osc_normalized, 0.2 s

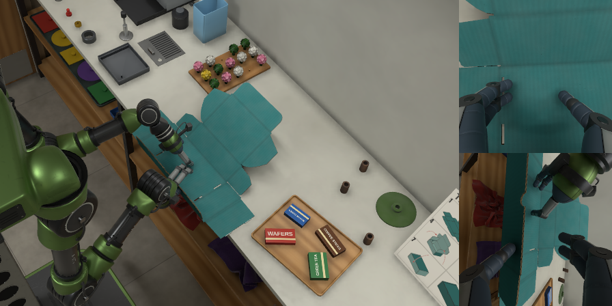R 479 -93 92, 77 34 -55, 53 15 83, 68, tips 0 -41 146, 12 44 147, -12 44 147. L 577 37 22, 42 0 -91, -12 -99 -5, 73, tips 0 46 145, 12 -44 147, -12 -44 146. Base. Camera -76 -942 1679, 38 44 -81, 80 -60 5

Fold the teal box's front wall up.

[-0.092, -0.130, -0.038, 0.171, 0.122, -0.259, -0.06, 0.000, 0.000, 0.000, 0.000, 0.000, 0.000, 0.000, 0.000, 0.000, -0.003, 0.000, 0.002, 0.000, 0.000, 0.000, -0.17, 0.000, 0.000, 0.000, 0.000, 0.000, 0.000, 0.000, 0.000, 0.000, 0.000, 0.000, 0.000]
